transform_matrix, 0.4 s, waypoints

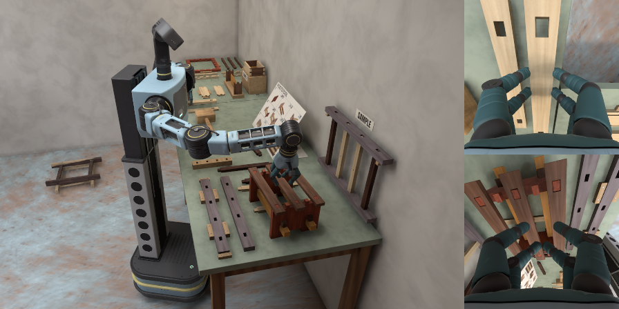R 582 -321 235, -6 21 -98, -96 -29 0, 35, tips 18 -25 131, 19 25 131, -19 8 131, -19 -8 131. L -66 716 50, 0 0 -100, -37 93 0, 29, tips 19 22 129, 19 -23 130, -19 -23 131, -19 22 130. Base. Camera 569 -1410 1010, -13 84 -53, 99 16 0
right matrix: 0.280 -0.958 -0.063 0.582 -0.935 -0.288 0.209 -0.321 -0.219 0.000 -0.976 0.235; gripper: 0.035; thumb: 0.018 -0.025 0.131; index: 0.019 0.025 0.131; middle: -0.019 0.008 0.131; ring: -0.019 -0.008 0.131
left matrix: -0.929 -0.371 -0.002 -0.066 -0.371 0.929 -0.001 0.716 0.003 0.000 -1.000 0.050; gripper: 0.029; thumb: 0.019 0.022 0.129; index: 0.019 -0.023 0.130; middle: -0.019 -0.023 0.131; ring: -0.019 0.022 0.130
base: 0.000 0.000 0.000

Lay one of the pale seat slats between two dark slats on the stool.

right matrix: 0.281 -0.958 -0.062 0.582 -0.934 -0.288 0.211 -0.322 -0.220 -0.001 -0.975 0.235; gripper: 0.034; index: 0.019 0.026 0.131; middle: -0.019 0.009 0.131; ring: -0.019 -0.008 0.132
left matrix: -0.929 -0.371 0.000 -0.066 -0.371 0.929 -0.002 0.716 0.001 -0.002 -1.000 0.121; gripper: 0.014; thumb: 0.019 -0.005 0.118; index: 0.019 0.018 0.105; middle: -0.019 0.018 0.106; ring: -0.019 -0.018 0.107
